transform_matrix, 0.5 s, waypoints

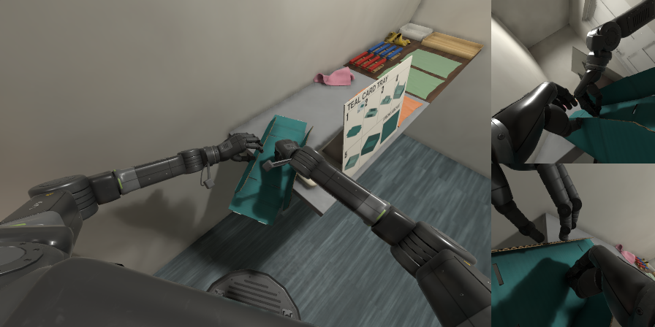R 552 14 816, 20 9 -98, 88 41 22, 0, tips 12 42 120, 22 48 125, 3 49 124, -13 51 122, -27 53 109. L 513 96 874, 45 -63 -64, -37 52 -77, 26, tips 16 -29 124, 21 -69 126, 4 -70 125, -12 -70 122, -28 -72 109. Base. Head 14 52. Camera 72 20 1412, 58 15 -80, 24 -97 0
right matrix: -0.424 0.883 0.200 0.552 0.906 0.415 0.087 0.014 -0.006 0.219 -0.976 0.816; gripper: 0.000; thumb: 0.012 0.042 0.120; index: 0.022 0.048 0.125; middle: 0.003 0.049 0.124; ring: -0.013 0.051 0.122; little: -0.027 0.053 0.109
left matrix: -0.816 -0.368 0.446 0.513 -0.578 0.523 -0.626 0.096 -0.003 -0.769 -0.640 0.874; gripper: 0.026; thumb: 0.016 -0.029 0.124; index: 0.021 -0.069 0.126; middle: 0.004 -0.070 0.125; ring: -0.012 -0.070 0.122; little: -0.028 -0.072 0.109
base: 0.000 0.000 0.000
head: 0.245 0.909

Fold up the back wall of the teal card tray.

right matrix: -0.424 0.885 0.192 0.551 0.906 0.415 0.087 0.014 -0.003 0.211 -0.978 0.809; thumb: 0.016 0.066 0.110; index: 0.020 0.037 0.119; middle: 0.003 0.046 0.123
left matrix: -0.816 -0.371 0.443 0.507 -0.577 0.523 -0.627 0.084 0.001 -0.768 -0.641 0.864; gripper: 0.034; thumb: 0.018 -0.022 0.125; index: 0.021 -0.070 0.126; middle: 0.004 -0.070 0.126
